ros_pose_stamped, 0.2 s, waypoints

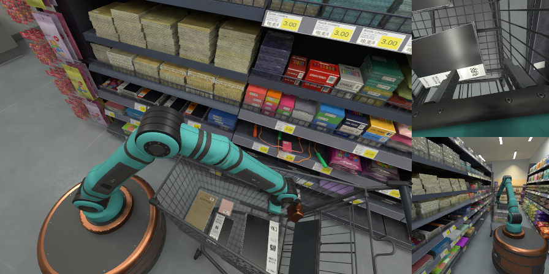R 445 -737 571, 0 0 -100, 98 21 0, 85. Base. Camera -10 -597 1497, 57 29 -76, 50 -87 4
pose: {position: {x: 0.4452, y: -0.7373, z: 0.5713}, orientation: {x: -0.629, y: -0.778, z: 0.001, w: 0.001}}
gripper: {position: 0.0850}
base: {forward: 0.0000, left: 0.0000, turn_left: 0.000}

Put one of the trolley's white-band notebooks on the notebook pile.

pose: {position: {x: 0.4476, y: -0.7409, z: 0.5752}, orientation: {x: -0.624, y: -0.781, z: 0.001, w: 0.000}}
base: {forward: -0.0001, left: 0.0000, turn_left: 0.000}
